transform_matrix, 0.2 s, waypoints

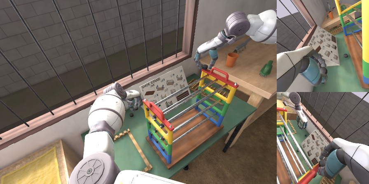R 664 -208 416, -8 -4 -100, 89 45 -9, 28, tips 21 30 153, 34 78 155, 9 79 155. L 809 216 214, 1 1 -100, -44 90 0, 23, tips 22 -35 153, 34 -78 154, 9 -79 155. Base. Camera 211 444 918, 68 -30 -67, -51 -85 -13
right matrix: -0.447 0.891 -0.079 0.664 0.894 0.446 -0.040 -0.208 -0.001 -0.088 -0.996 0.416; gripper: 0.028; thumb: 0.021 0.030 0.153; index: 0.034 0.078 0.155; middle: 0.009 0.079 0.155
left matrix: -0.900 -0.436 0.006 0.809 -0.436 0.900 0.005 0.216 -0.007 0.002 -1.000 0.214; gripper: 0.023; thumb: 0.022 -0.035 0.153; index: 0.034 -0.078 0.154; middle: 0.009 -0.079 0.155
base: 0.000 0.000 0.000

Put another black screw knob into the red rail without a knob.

right matrix: -0.663 0.746 -0.065 0.663 0.748 0.661 -0.058 -0.208 0.000 -0.087 -0.996 0.416; gripper: 0.038; thumb: 0.021 0.028 0.153; index: 0.034 0.085 0.155; middle: 0.009 0.087 0.155
left matrix: -0.900 -0.435 0.001 0.806 -0.435 0.900 0.003 0.216 -0.002 0.002 -1.000 0.269; gripper: 0.008; thumb: 0.022 -0.046 0.150; index: 0.033 -0.073 0.153; middle: 0.008 -0.074 0.153
